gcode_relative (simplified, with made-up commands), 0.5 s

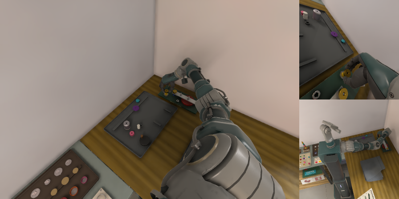R 475 -596 59, 2 0 -100, 82 57 1, 22, tips 15 25 124, 24 61 126, 6 63 126, -10 40 66, -22 39 60. Base. Head -46 48. Camera 108 -63 683, 47 -48 -75, -72 -70 0

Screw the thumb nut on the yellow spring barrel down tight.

G91 G1 X0.5 Y-0.1 Z-0.3 A0.4 B0.3 C-39.6 S4.7
M100 (thumb) 1.6 12.7 -3.5
M100 (index) -1.2 -4.4 -1.8
M100 (middle) -0.8 -5.6 -3.0
M100 (ring) 0.1 -0.1 -4.3
M100 (little) 0.2 0.5 -3.9
